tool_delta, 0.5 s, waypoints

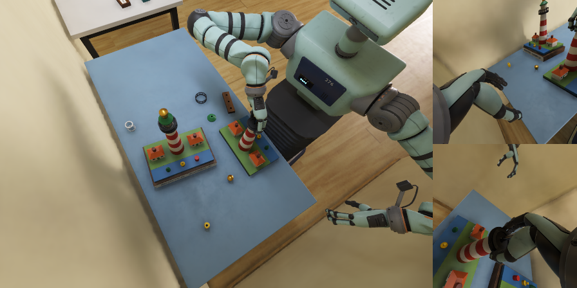R 164 593 335, -2 100 -2, 24 -1 -97, 50, tips 13 9 104, 18 72 106, 3 73 106. L 401 598 51, -17 90 40, 92 0 40, 60, tips 13 -3 104, 18 -76 106, 3 -75 105. Base. Camera 819, 4 92 39, 100 -5 0

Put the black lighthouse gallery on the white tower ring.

R500500498500500500505t500497500i500503500m500503500 L500500500500500500501i500500500m500500500 B500500500
